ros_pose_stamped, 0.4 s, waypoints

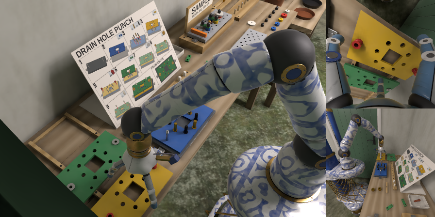R 424 274 35, 0 0 -100, 0 100 0, 142, tips 0 -90 141, 78 45 142, -78 45 142. Base. Camera 166 562 768, 37 -56 -75, -82 -57 2
pose: {position: {x: 0.4242, y: 0.2738, z: 0.0350}, orientation: {x: -0.002, y: 1.000, z: 0.000, w: 0.001}}
gripper: {position: 0.1421}
thumb: {thumb_x: 0.0000, thumb_y: -0.0904, thumb_z: 0.1415}
index: {index_x: 0.0783, index_y: 0.0450, index_z: 0.1420}
middle: {middle_x: -0.0781, middle_y: 0.0450, middle_z: 0.1420}
base: {forward: 0.0000, left: 0.0000, turn_left: 0.000}

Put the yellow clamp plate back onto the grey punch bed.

pose: {position: {x: 0.4244, y: 0.2736, z: 0.0072}, orientation: {x: -0.002, y: 1.000, z: 0.000, w: 0.001}}
thumb: {thumb_x: 0.0000, thumb_y: -0.0900, thumb_z: 0.1416}
index: {index_x: 0.0779, index_y: 0.0447, index_z: 0.1420}
middle: {middle_x: -0.0780, middle_y: 0.0447, middle_z: 0.1420}
